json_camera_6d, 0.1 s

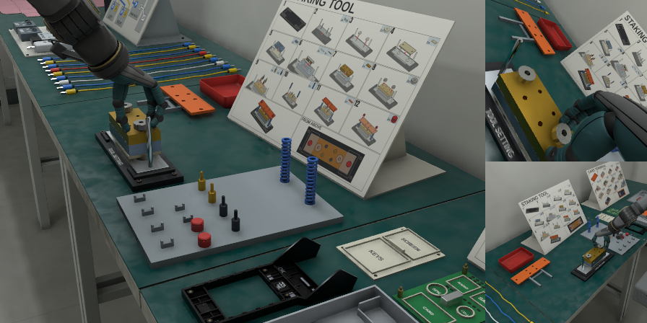R -174 -65 958, -2 92 40, 75 -25 61, 34, tips 12 16 104, 17 62 105, 4 63 105. Base. Camera 434, 1 -91 -42
{"arm": {"position": [-0.174, -0.065, 0.958], "rotation": [-0.663, -0.314, 0.679, 0.748, -0.253, 0.614], "gripper": 0.034, "thumb": [0.012, 0.016, 0.104], "index": [0.017, 0.062, 0.105], "middle": [0.004, 0.063, 0.105]}, "base": [0.000, 0.000, 0.000]}

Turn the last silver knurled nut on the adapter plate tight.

{"arm": {"position": [-0.171, -0.068, 0.957], "rotation": [-0.792, -0.260, 0.553, 0.611, -0.334, 0.718], "gripper": 0.034, "thumb": [0.013, 0.016, 0.104], "index": [0.017, 0.062, 0.105], "middle": [0.004, 0.062, 0.105]}, "base": [0.000, 0.000, 0.000]}
